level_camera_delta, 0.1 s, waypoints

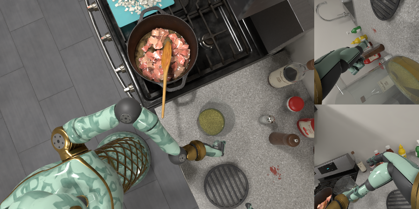R 185 742 -224, -20 34 92, 98 8 18, 81, tips 13 -10 103, 18 89 104, 3 90 105. L 205 936 -31, 51 51 69, -76 -11 64, 0, tips 54 -81 66, 19 -37 52, 4 -38 47. Camera 1135, -2 100 8, 100 2 0

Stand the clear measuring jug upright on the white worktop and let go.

R500500499500500500500 L496483521495489500500t499500501i501498497m500496496
